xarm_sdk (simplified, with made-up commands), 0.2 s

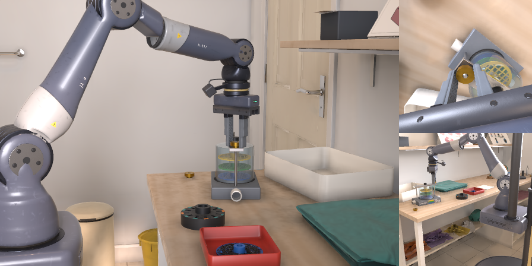R 570 173 146, 1 0 -100, -61 79 0, 29. Camera 162 -1097 391, 24 96 -16, 97 -24 0
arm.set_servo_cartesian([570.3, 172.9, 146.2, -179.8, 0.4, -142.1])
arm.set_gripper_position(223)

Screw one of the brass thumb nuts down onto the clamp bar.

arm.set_servo_cartesian([569.8, 173.0, 146.6, -179.8, 0.3, -142.1])
arm.set_gripper_position(339)
